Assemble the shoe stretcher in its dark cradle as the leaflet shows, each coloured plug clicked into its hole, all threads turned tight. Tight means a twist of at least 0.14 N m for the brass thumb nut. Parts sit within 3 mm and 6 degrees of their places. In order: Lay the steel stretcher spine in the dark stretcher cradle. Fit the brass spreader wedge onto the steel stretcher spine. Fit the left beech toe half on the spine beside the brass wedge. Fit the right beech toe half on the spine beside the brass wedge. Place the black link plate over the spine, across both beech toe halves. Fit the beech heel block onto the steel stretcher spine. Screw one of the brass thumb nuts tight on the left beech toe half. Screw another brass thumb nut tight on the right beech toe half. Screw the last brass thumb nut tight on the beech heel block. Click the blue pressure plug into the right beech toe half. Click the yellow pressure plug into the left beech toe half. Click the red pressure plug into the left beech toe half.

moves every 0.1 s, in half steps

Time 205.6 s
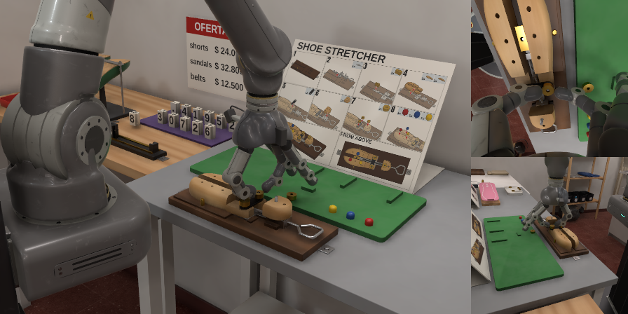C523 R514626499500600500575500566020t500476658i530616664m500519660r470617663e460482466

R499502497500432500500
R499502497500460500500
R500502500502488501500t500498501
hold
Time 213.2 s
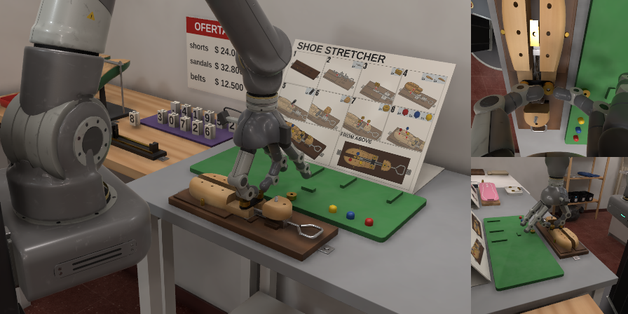C523 R514626499500600500571500570014t500479658i530619662m500516660r470621660e460482465

R503502499500574500500t500505498i500499501m500495498r500495504
R501502498500574500500i500496503m500494498r500494505e487504518
R502502501500572500500t500506498i500495504m500493497r500495504
R501502503500550500500i500497502m500493497r500496503
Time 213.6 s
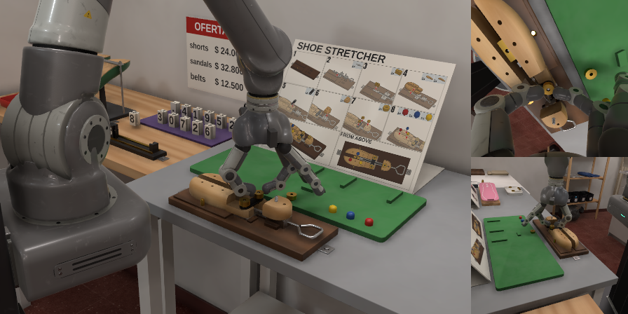C523 R514626499500600500597500525013t500479658i530615665m500516660r470615665e458482468

Rt500506497i500497502m500492496r500496502
hold
Rt500507496i500496503m500491495r500497502
R500500500t500508496i500496503m500490495
Ri500496503m500489495r500497502
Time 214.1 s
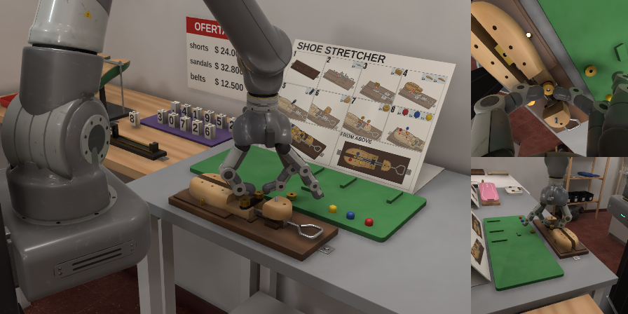C523 R514626499500600500598500521013t500479658i530612667m500516660r470611668e457482468

hold
Rt500509496m500488494r500497502
Rt500510495m500487493r500498502
R500502500500500500500t500505498m500494497r500499501
R502502501500498500500t500499500m500499500r500501499
R502502501500478500500t500498500m500502500
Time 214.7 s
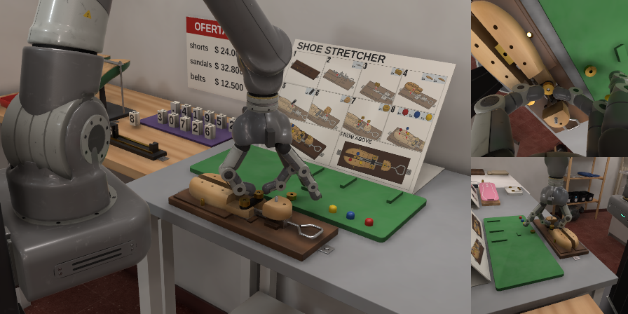C523 R514626499500600500597500524014t500479658i530609669m500515660r470607670e458482468

R502502501500448500500t500497500i500501500m500503500
R500502500500428500500t500497500m500504500
R500500500500422500500
R499500502500422500500t500498500
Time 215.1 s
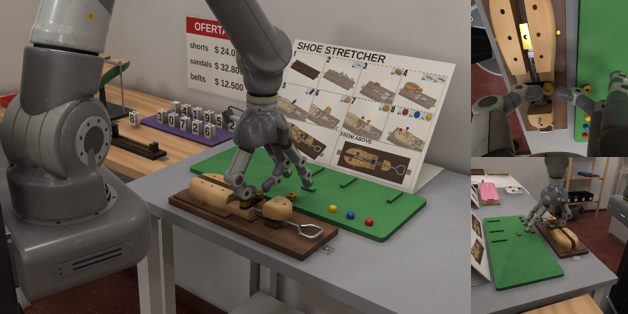C523 R514626499500600500570500571019t500477658i530610669m500519660r470609669e460482466

R500502500500422500500
R500502500500442500500t500498501
R500502500502474501500t500498501
Rt500498501
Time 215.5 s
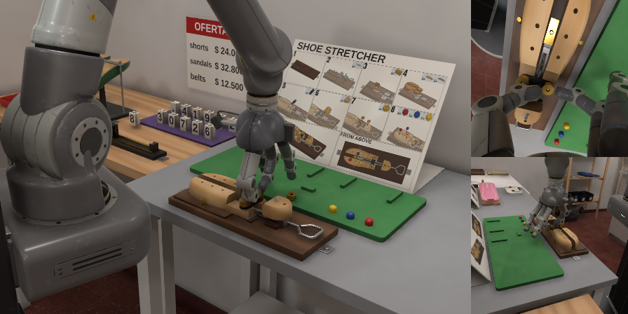C523 R514626499500600500542500591021t500476658i530610669m500519660r470609669e462482464

Rt500501500i500505496r500507495
Rt500506500i500515488m500495500r500516488
hold
hold
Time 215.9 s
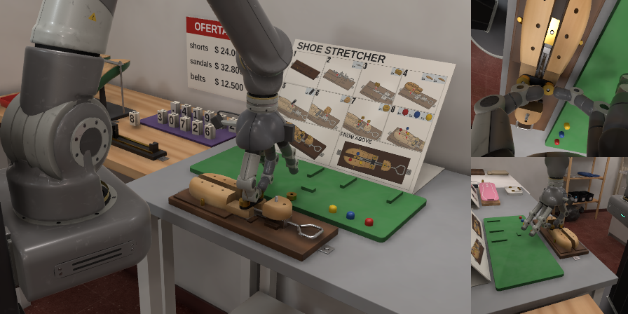C523 R514626499499600500542500591015t500479658i530623659m500516660r470622659e462482464

R500500500t500499500m500499500
Rt500502498i500499500m500495497r500499501
Ri500498502r500496503
R500500500500522500500t500503499i500497502r500496504
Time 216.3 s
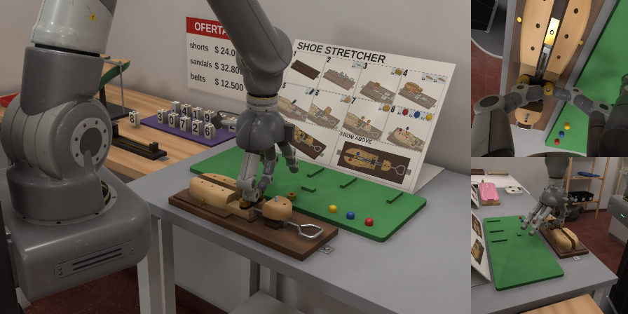C523 R514626499500600500544500590014t500479657i530623658m500515659r470622659e462482464

R501500498500554500500t500503499i500494505r500495504
R501502498500574500500i500496503m500496499r500495504
R500502500500580500500t500504498i500499500m500495498r500494505
R500502500498582499500i500503498m500494498r500495504
